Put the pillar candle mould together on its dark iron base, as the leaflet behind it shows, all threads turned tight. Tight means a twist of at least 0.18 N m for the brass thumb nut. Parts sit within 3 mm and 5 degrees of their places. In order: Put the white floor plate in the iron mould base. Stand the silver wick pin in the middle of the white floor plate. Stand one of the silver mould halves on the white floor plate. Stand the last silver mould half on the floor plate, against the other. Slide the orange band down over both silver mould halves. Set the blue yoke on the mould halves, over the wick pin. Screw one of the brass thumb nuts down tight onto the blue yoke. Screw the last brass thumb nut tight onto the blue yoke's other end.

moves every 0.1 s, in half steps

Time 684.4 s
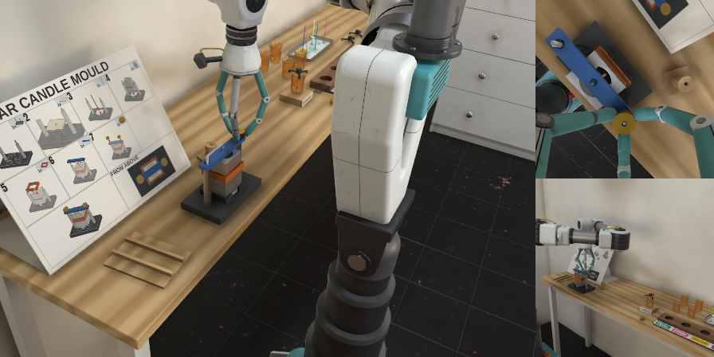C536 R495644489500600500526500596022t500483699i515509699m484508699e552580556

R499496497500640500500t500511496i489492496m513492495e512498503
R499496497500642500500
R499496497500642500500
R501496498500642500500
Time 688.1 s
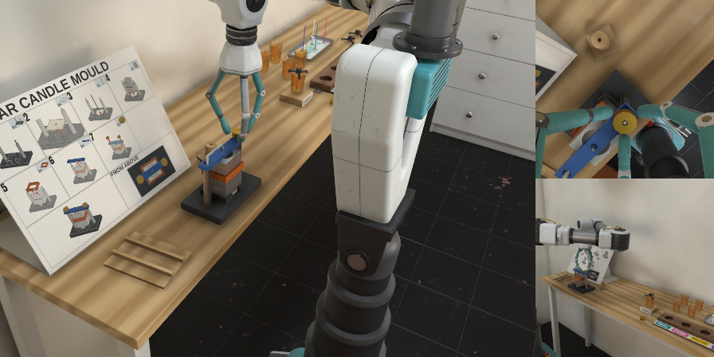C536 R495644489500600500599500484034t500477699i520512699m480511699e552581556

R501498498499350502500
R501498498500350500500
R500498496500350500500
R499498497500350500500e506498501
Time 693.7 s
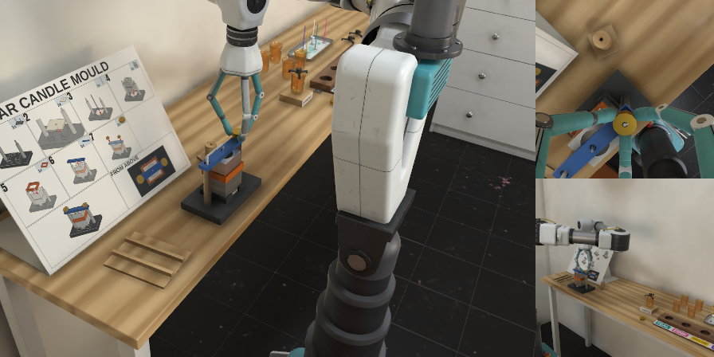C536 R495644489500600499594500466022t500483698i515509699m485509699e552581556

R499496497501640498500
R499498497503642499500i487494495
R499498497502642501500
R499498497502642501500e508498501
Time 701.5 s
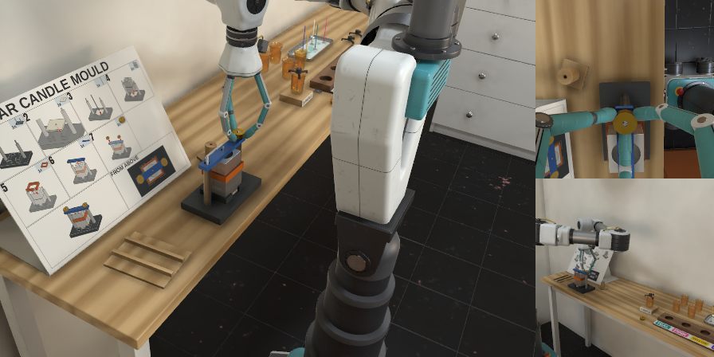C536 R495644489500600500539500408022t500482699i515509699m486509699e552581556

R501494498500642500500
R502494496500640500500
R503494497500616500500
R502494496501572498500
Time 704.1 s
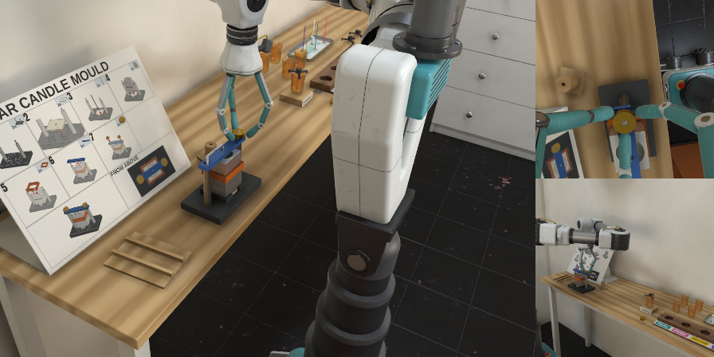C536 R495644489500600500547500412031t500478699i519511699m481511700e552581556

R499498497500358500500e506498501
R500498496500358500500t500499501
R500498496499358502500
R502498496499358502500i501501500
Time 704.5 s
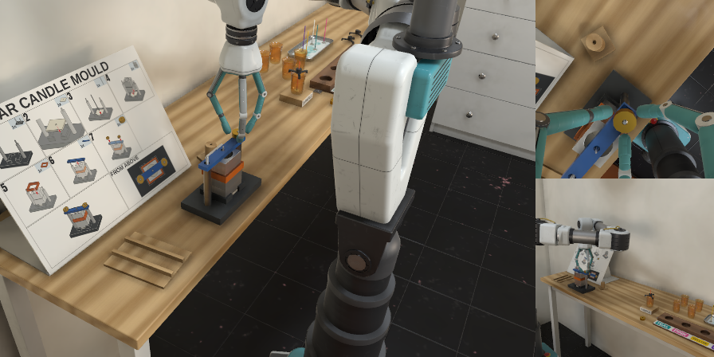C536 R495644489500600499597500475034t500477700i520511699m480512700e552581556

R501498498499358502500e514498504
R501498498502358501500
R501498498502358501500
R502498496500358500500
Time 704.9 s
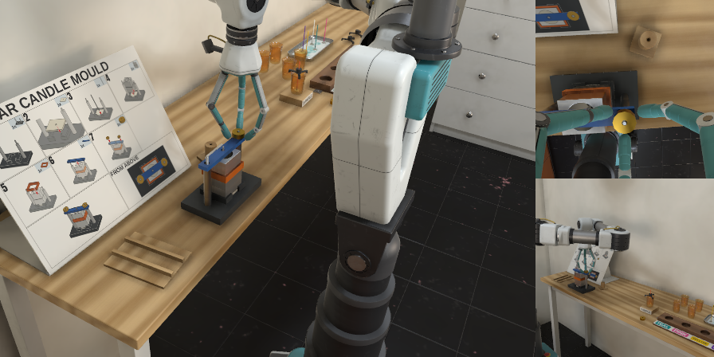C536 R495644489500600500589500546034t500477700i521512699m480512700e552580556

R502498496500358500500
R502498496500360500500e510496502
R499498497500360500500
R499496497500358500500
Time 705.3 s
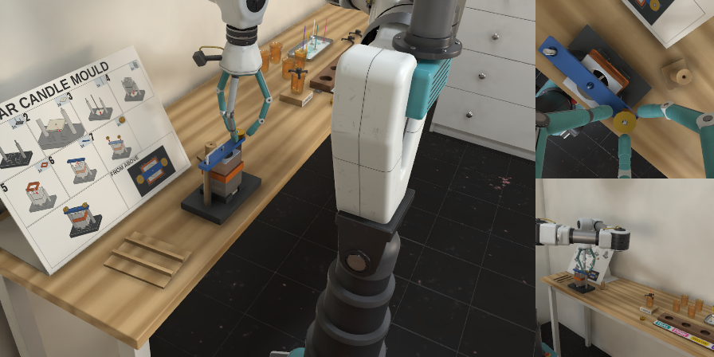C536 R495644489500600500517500599034t500477700i521512699m480512700e552580556

R499498497500358500500
R501498498500358500500
R502498496500358500500e508498501
R502498496500358500500
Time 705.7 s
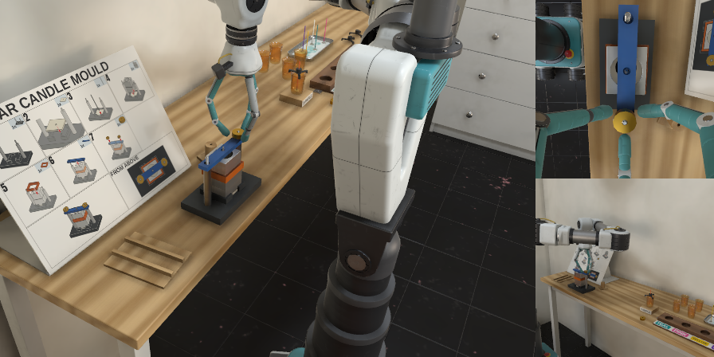C536 R495644489500600500439500579034t500477700i521512699m480512700e552581556

R502498496500358500500
R501498498500366500500
R501498498500404500500
hold
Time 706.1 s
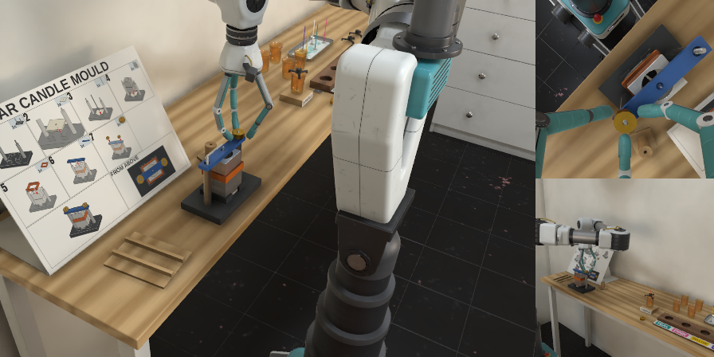C536 R495644489500600500403500525034t500477700i521512699m480512700e552581556

hold
R500498496500496500500
hold
hold
hold
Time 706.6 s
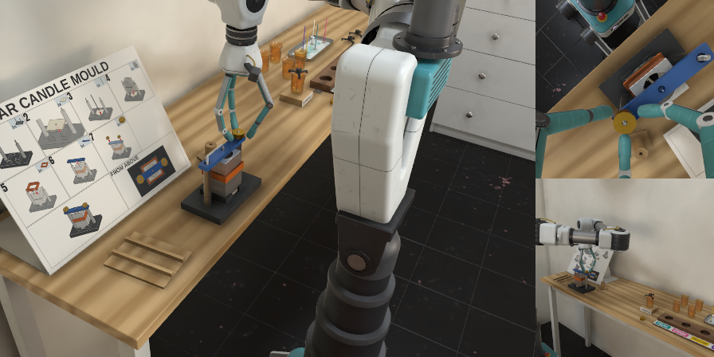C536 R495644489500600500401500517034t500477700i521512699m480512700e552581556

hold
R501498498
R501500498
hold
R499500497
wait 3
Rt500504500i498499501m503499500
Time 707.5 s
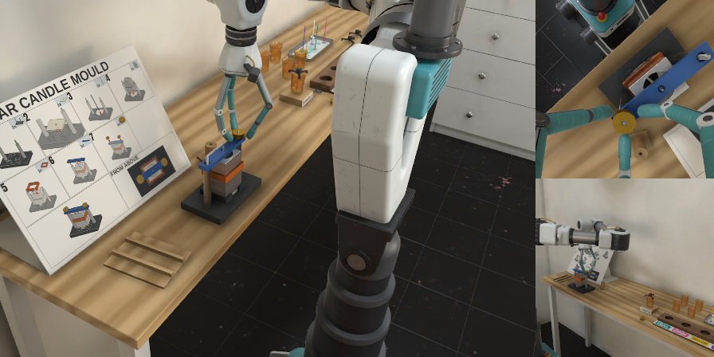C536 R495644489500600500401500517034t500477700i521512699m480512700e552581556

Rt500509500i494496501m507496500
Rt500506500i490494500m509495500
Rt500501500i495497500m504497500
Rt500504499i498499499m502498499
Rt500510497i491495496m509494496
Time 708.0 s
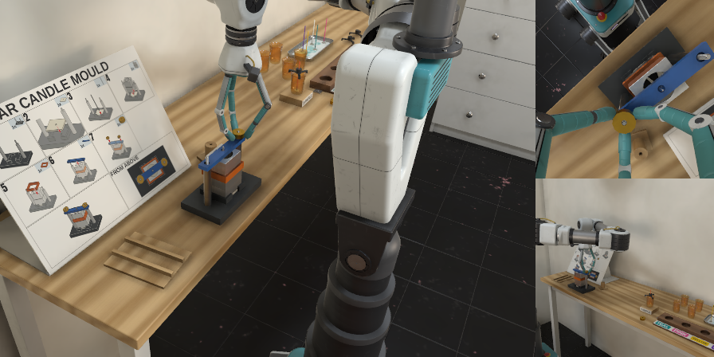C536 R495644489500600500401500517022t500482700i515509700m485509700e552581556

Rt500516495i484491493m516490493
Rt500518494i480488492m520488492
R501498498500508500500
R501498498500548500500m519488492e510494502
R501498498500594500500
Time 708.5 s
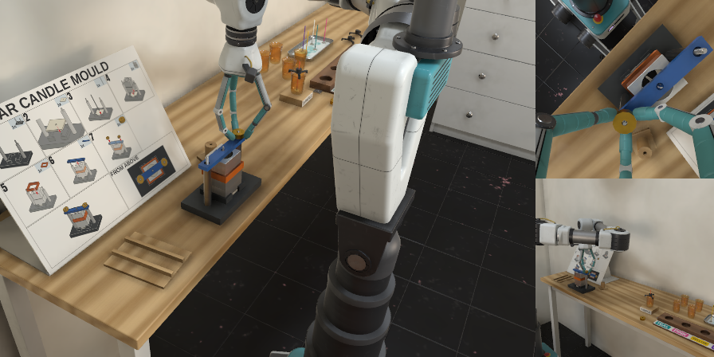C536 R495644489500600500405500531021t500483700i515509699m487510699e552581556

R501498498500630500500m518487492
R500498496500644500500
R502498496500648500500
R500498496500648500500e508498501
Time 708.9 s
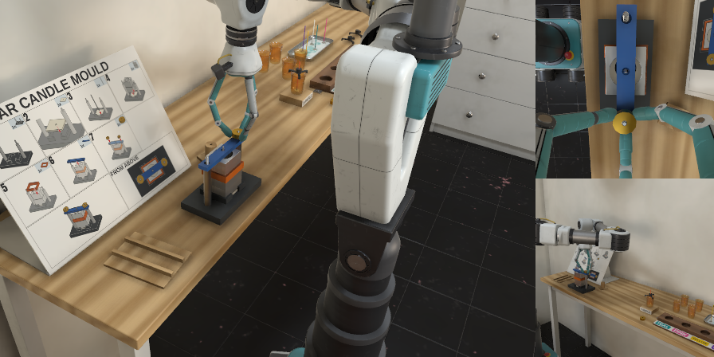C536 R495644489500600499448501586021t500483700i515508699m486510699e552581556

R499498497500648500500m517486492
R499498497500648500500
R499498497500648500500
R499498497501648498500
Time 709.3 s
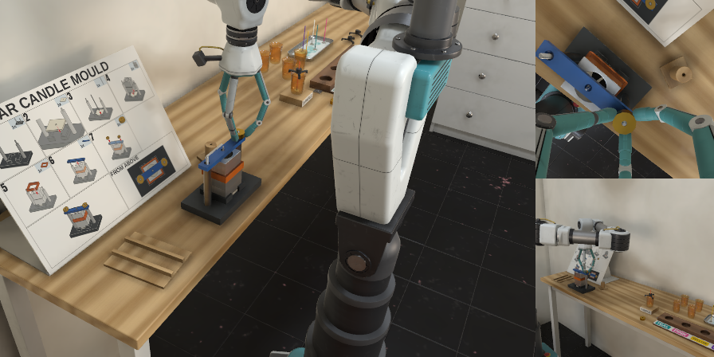C536 R495644489500600499532501595021t500483700i514509699m486509699e552581556

R500498496501648498500e504498500
R499498497503648499500
R501498498502648501500
R501498498502644501500
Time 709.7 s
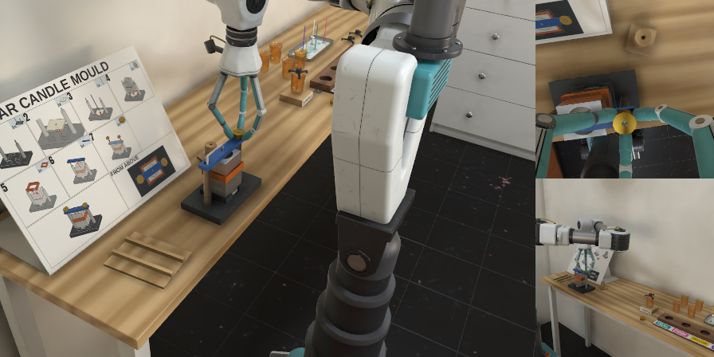C536 R495644489500600500596500528021t500483699i514509699m486509699e552581556

R501498498500630500500
R499498497500614500500i482488492m517485492e508498501
R499498497500594500500
R501498498500578500500
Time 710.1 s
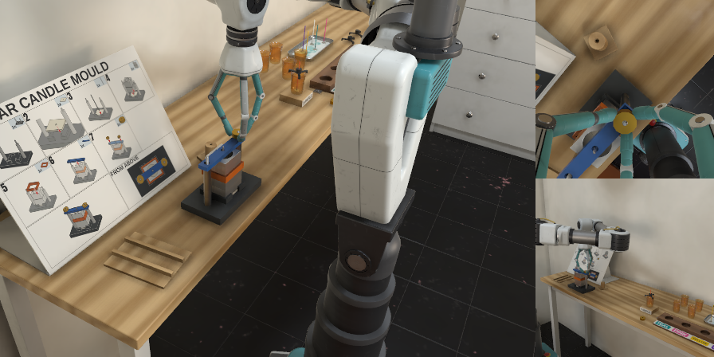C536 R495644489500600500593500464021t500483699i516507699m487511699e552581556

R501498498500564500500i480490492m516482492
R500498500500554500500
R500498500501548498500
R501498498501544498500i479492492m514480492
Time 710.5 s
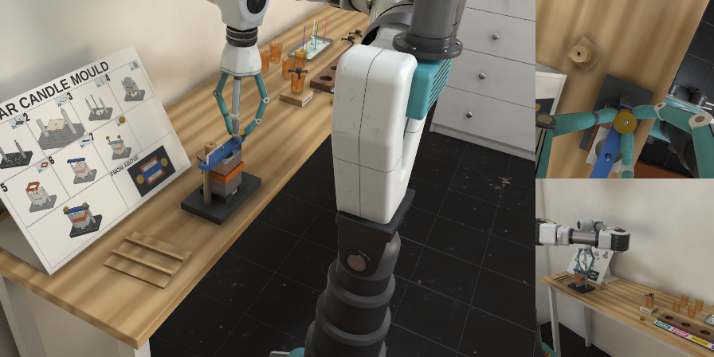C536 R495644489500600500577500436021t500483699i516507699m488511699e552581556

R501498498500542500500
R500498500502538501500
R502498501502526501500i477494492m512479492
hold
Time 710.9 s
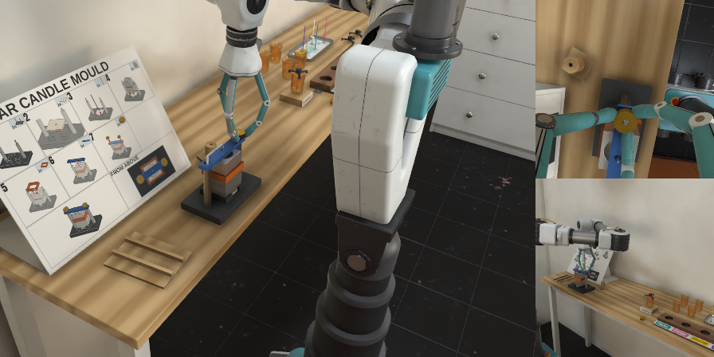C536 R495644489499600500564500423021t500484699i517506699m488511699e552582556

Ri477495492m512477492
hold
Rt500515495i476495492m515484493
Ri476494492m517490493
hold
Rm518491493
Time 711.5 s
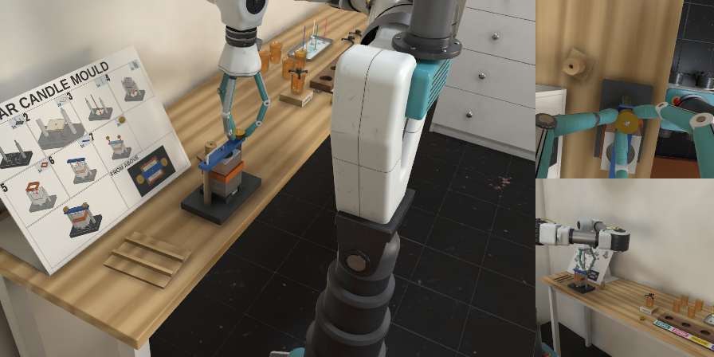C536 R495644489499600500563501422020t500485699i517508700m485504699e552582556

R505498498500506500500
R505498498500518500500m519492493
R505498498501528498500
R506498496501534498500
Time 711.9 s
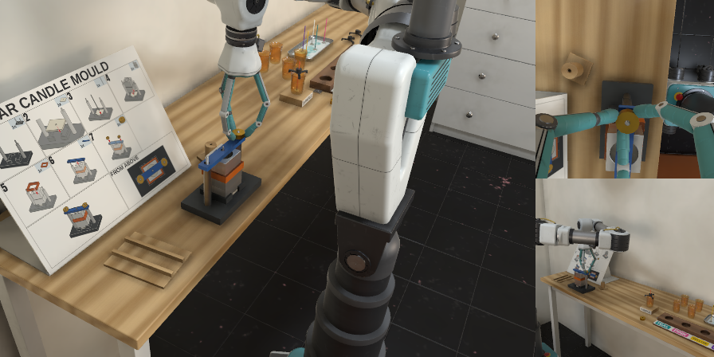C536 R494644489499600500554501416020t500486699i518507700m486506699e552582556

R506498496501536498500e505494502
R506498496500536500500i473496491m518490493
R508496497500530500500
Ri471499491
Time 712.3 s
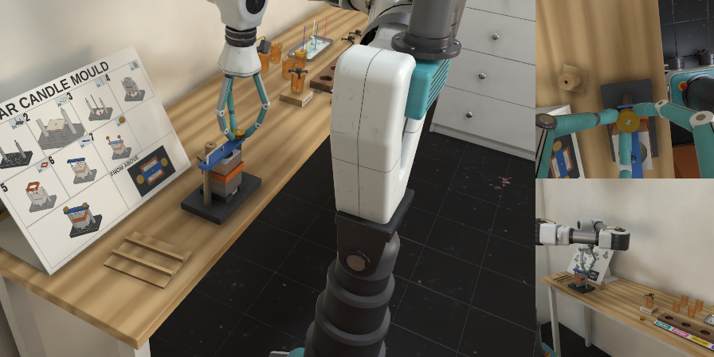C536 R494644489499600500539501408020t500486699i519506700m487508699e552581556

hold
hold
R503498493
Rt501512496i473500492
hold
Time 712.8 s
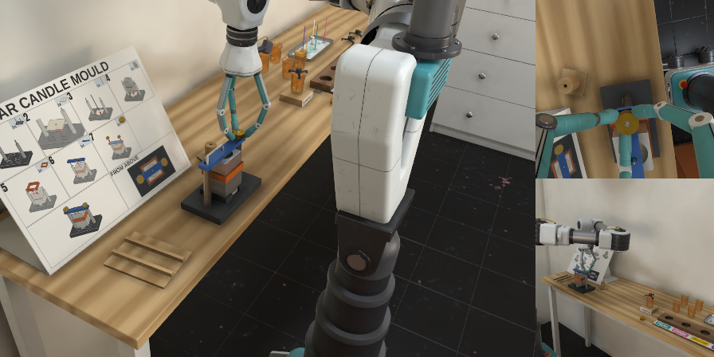C536 R495644490499600500535501407020t500486699i517506699m485509700e552581556

hold
Rt500506498i487498496m510493496
R503494493t500501500i501500500m501500500
R502484495t500499500i501501500m499501500
R505470498t500499500i501502500m499501500
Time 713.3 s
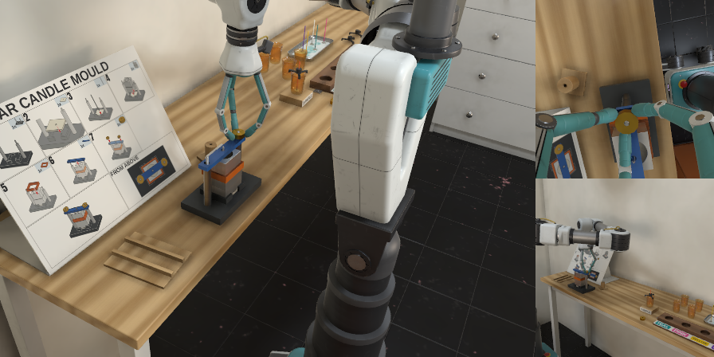C536 R495644489499600500535501406024t500484700i519506700m484510700e552581556

R514460513500496500500t500499500i501502500m498501500
R525460531500492500500t500498500i502502500m498501500
R543478561500488500500t500491500i506505500m494503500
R560500585501484498500i504505500
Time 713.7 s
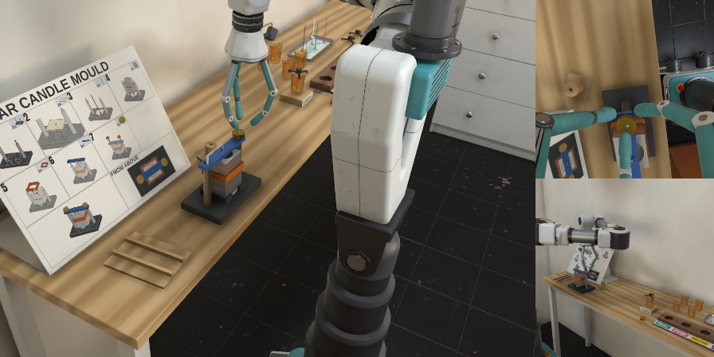C536 R498638494499600500539501408031t500480699i521509700m481512700e559578557

R572516603501480498500t500494500
R578526610500478500500i500502500
R577528612500476500500
R577528612500478500500
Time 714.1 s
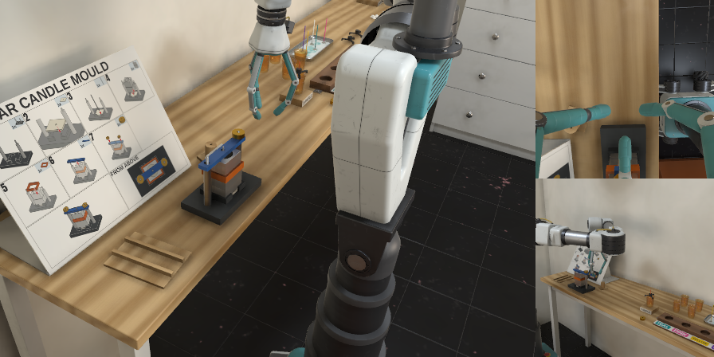C536 R509641510499600500548500412040t500474699i523513700m477513700e587578557

R576528613501478498500
R576528613503478499500
R576528613503476499500
R577528612502476501500
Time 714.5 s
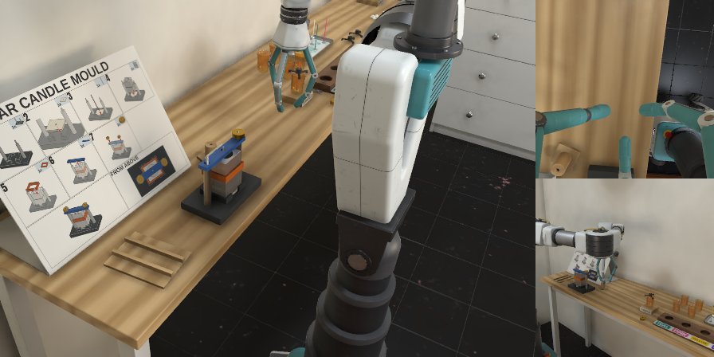C536 R522646530500600500559500419040t500474699i523513700m477513700e610575551

R577528612502476501500
R577528612502478501500e582484454
R576528613502478501500
R576528613500478500500
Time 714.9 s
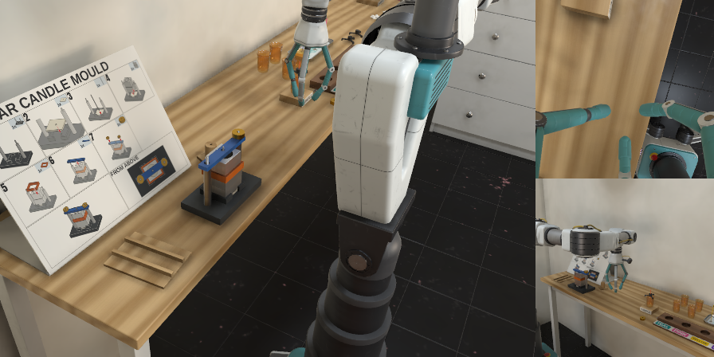C536 R537652552500600500571500429040t500474699i523513700m477513700e625571543

R578528614500476500500
R579528612503476499500
R577528612503478499500
R575530611503478499500
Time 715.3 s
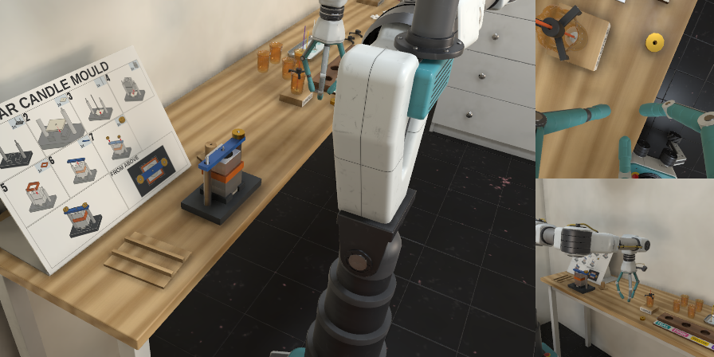C536 R548657569500600499579500438040t500474699i523513700m477513700e631569538

R571536605502480501500e510504493
R564542595502480501500
R551542571502484501500
R535534549
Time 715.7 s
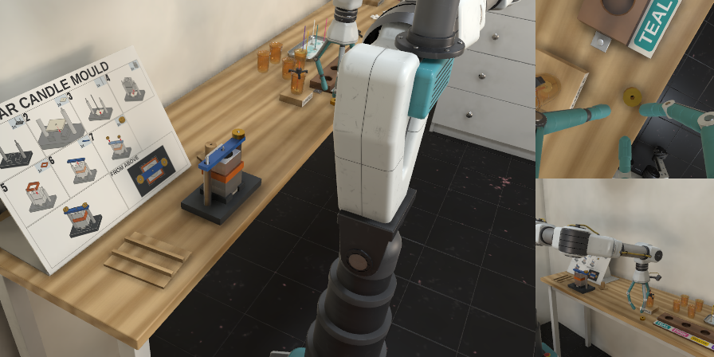C536 R561665588500600499586500449040t500474699i523513700m477513700e632570538

R518520523503494499500
hold
hold
hold
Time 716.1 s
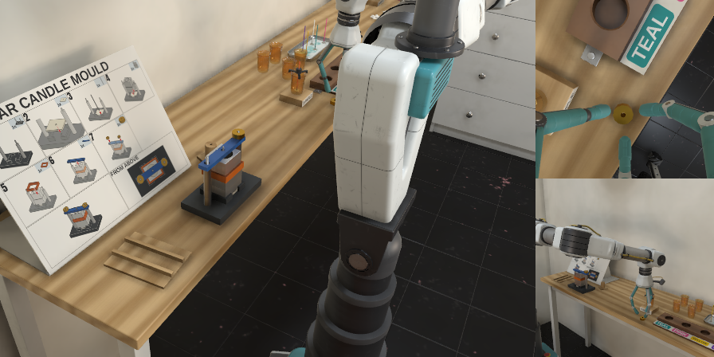C536 R563668592500600500587500451040t500474699i523513700m477513700e631570538

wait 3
R499496497
hold
hold
R498504495
R498514495
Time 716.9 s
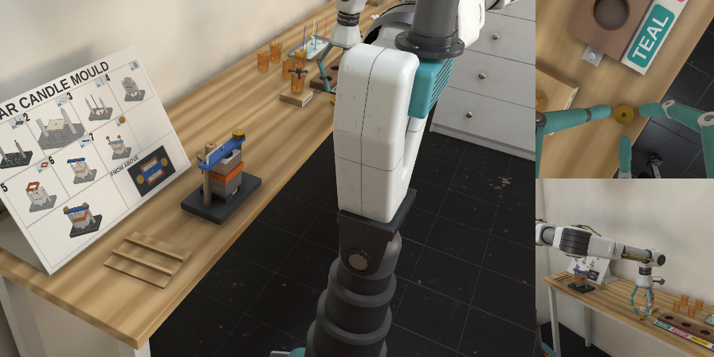C536 R563668592500600500587500451040t500474699i523513700m477513700e631570538

R499528493
R498536495
R500532496
R500522496
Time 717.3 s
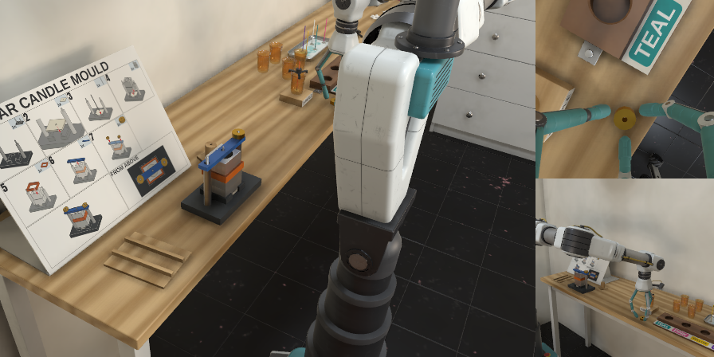C536 R563673591500600500587500451040t500474699i523513700m477513700e630570539

hold
hold
hold
hold
Rt500505500i495497500m505497500
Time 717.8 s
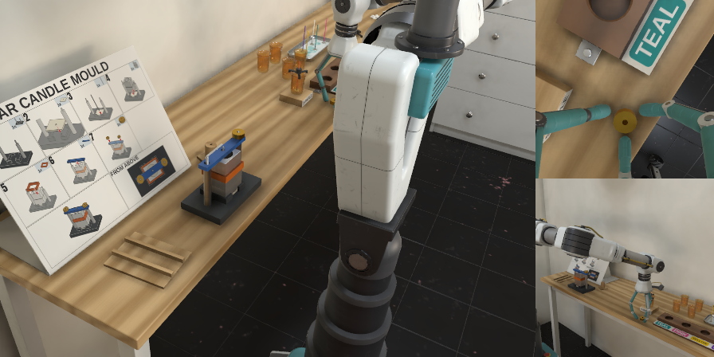C536 R563675591500600500587500451040t500474699i523513700m477513700e630570540

Rt500511500i490494500m510494500
Rt500503500i498499500m502499500
Rt500505499i493496498m507496498
Rt500504498i493496497m507496497
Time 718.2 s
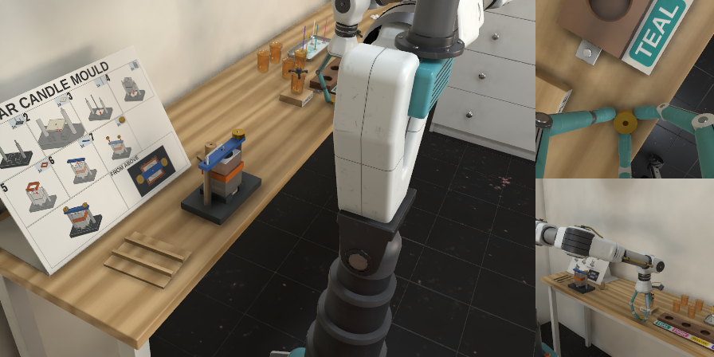C536 R563675591500600500587500451024t500481699i516509699m484509699e630570540

Rt500506499
Rt500505499i493496498m507496498
Rt500505499
R499492497i492496498
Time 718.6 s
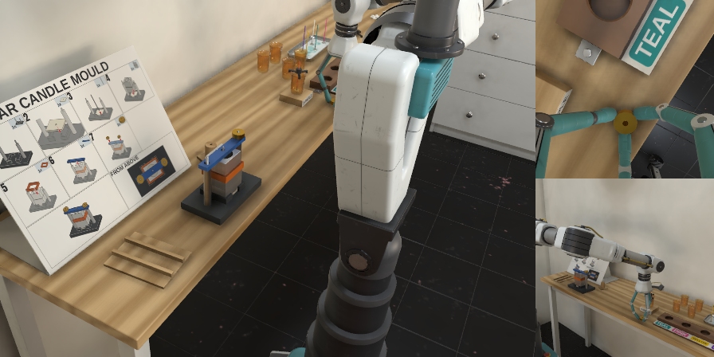C536 R563675591500600500587500451023t500482699i516509699m485509699e630570540

R500480496m508495498
R494462489500492500500t500506499
R487440475500480500500t500506498
R470430454499458502500i492495497
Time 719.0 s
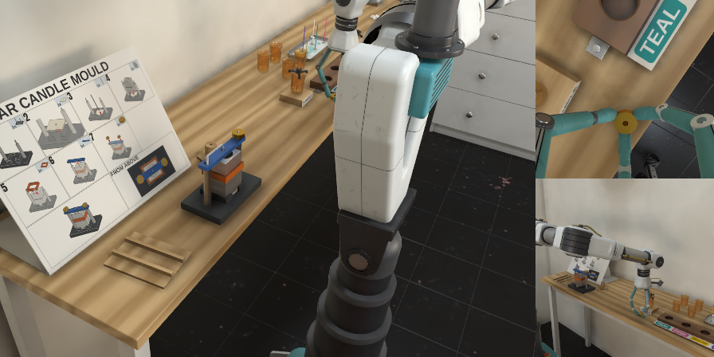C536 R562670590500600500589500455023t500482699i516509699m485509700e631570539

R455430429500432500500m509495497e513500491
R443442408500410500500t500506498i491494497m510495496
R432452392500396500500t500507498i490494497m511494496
R429460385498392499500
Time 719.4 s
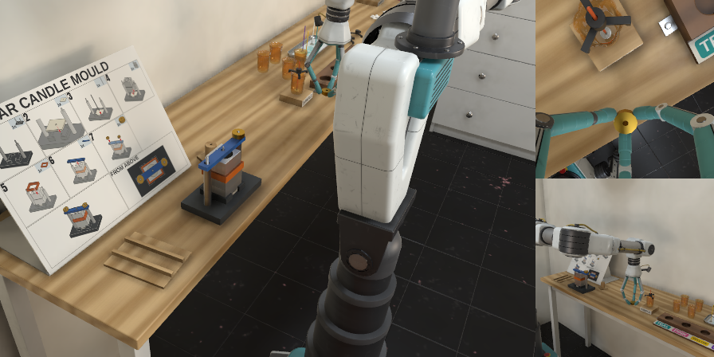C536 R551659574500600500600500507022t500483699i516509699m485509699e632569538

R428464384498388499500
R428466382498388499500i489495496
R428466382498388499500
R427466381498388499500
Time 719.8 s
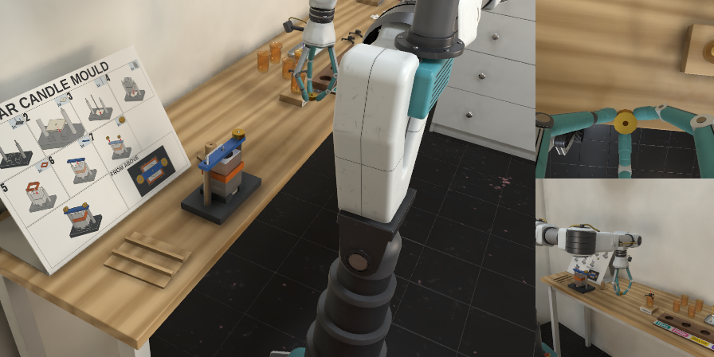C536 R539654555500600500574500567022t500483699i516509699m485509699e627570541

R426466383499388502500
R428466384497388501500
R428464384497388501500
R428464384498386499500
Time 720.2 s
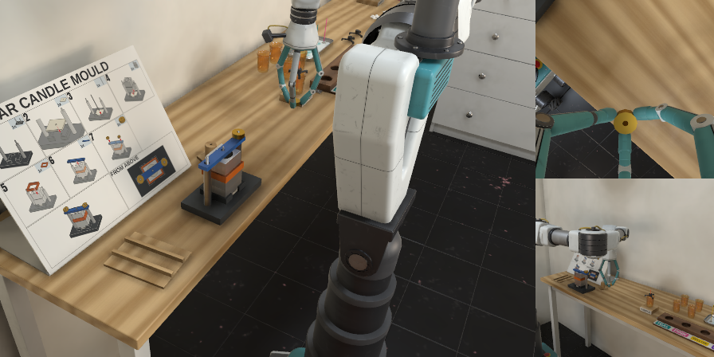C536 R528649538500600500525500597022t500483699i516509699m485509699e616573548

R428466382500386500500
R428466382500388500500e381516540
R428466382500388500500
R428464384500388500500
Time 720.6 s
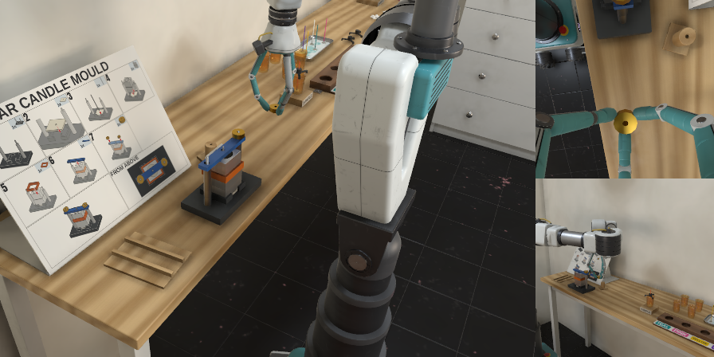C536 R516644518500600500460500592022t500483699i516509699m485509699e595577556

R428466384498388499500
R428466382498388499500
R428468382498388499500e342500499
R427472381499386502500
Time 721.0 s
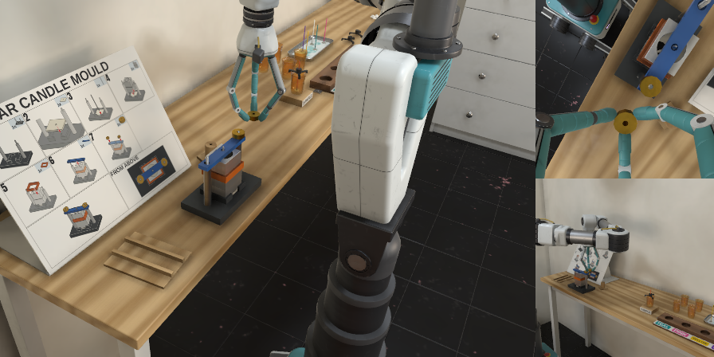C536 R503638499501600500412501547022t500483699i516509699m485509699e566578558

R427478381499386502500
R427482379499386502500
R427486379500386500500
R431490385500392500500
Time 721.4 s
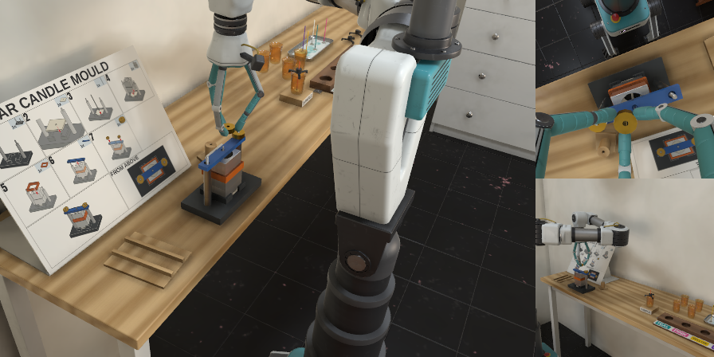C536 R489635477500600501404501474022t500483699i516509699m485509699e537578552

R439498398500402500500e387500444
R454508422499424502500
R470516449499450502500
R487518475499474502500
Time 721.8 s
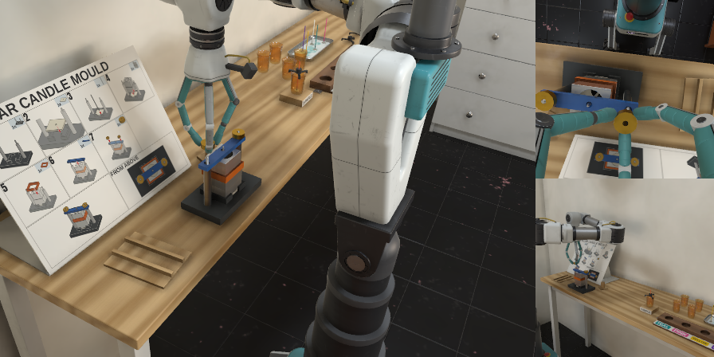C536 R481637464500600501423501436022t500483699i516509699m485509699e520578543

R496514489
hold
hold
hold
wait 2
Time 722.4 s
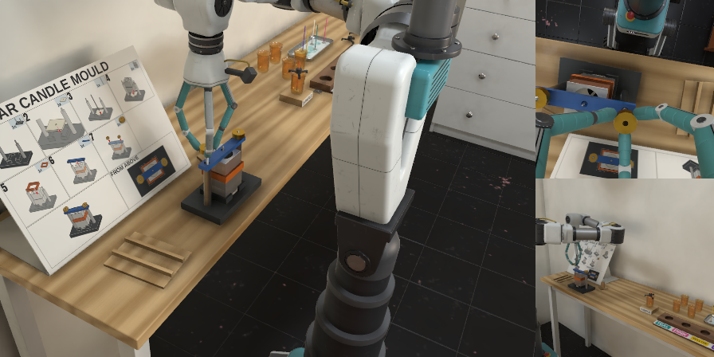C536 R481638464500600500425500434022t500483699i516509699m485509699e519580542

hold
R502500496
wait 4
R501500498
R503502499
